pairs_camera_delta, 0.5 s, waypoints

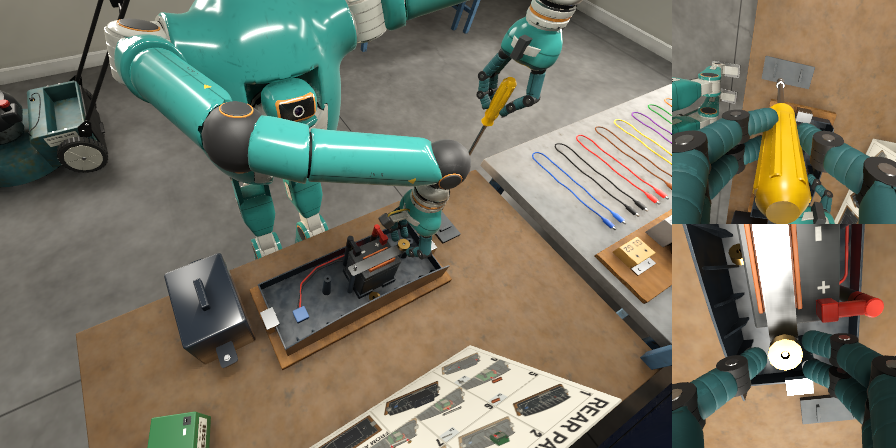R 144 38 691, -7 54 84, -41 -78 47, 25, tips 0 -21 145, 12 21 146, -12 21 146. L 304 -223 626, -6 55 83, 61 68 -41, 13, tips 0 16 145, 12 -12 145, -12 -16 146. Base. Camera 742, 6 -55 -83

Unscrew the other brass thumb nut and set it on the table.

R: position x=-4 y=-1 z=+0 rotation rx=-4.1 ry=+38.2 rz=+57.1 grip=+5 thumb thumb_x=+0 thumb_y=-4 thumb_z=+1 index index_x=+0 index_y=+2 index_z=+0 middle middle_x=+0 middle_y=+2 middle_z=+0 | L: position x=-1 y=+0 z=-1 rotation rx=-0.3 ry=-0.2 rz=+0.0 grip=-13 thumb thumb_x=+0 thumb_y=-21 thumb_z=-10 index index_x=+0 index_y=+13 index_z=-6 middle middle_x=+0 middle_y=+20 middle_z=-9 | base forward=+0 left=+0 turn_left=+0.0
